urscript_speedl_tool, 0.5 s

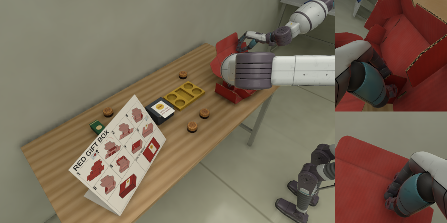R 434 735 1238, -50 85 16, -59 -47 65, 0, tips 21 50 153, 30 65 155, 6 63 154. L 360 875 1056, -27 92 28, -70 1 -71, 0, tips 24 -53 150, 28 -71 154, 7 -67 151. Base. Camera 1697, -3 72 69, 100 4 0

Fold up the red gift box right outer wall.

speedl(in_tool([-0.018, 0.030, 0.062, 0.14, 0.00, 0.04]), a=5) # right
rq_move(255) # right
set_thumb([0.000, 0.000, 0.000]) # right
set_index([0.000, 0.000, 0.000]) # right
set_middle([0.000, 0.000, 0.000]) # right
speedl(in_tool([0.000, 0.000, 0.000, 0.00, 0.00, 0.00]), a=5) # left
rq_move(255) # left
set_thumb([0.000, 0.000, 0.000]) # left
set_index([0.000, 0.000, 0.000]) # left
set_middle([0.000, 0.000, 0.000]) # left
set_base([0.000, 0.000, 0.000])
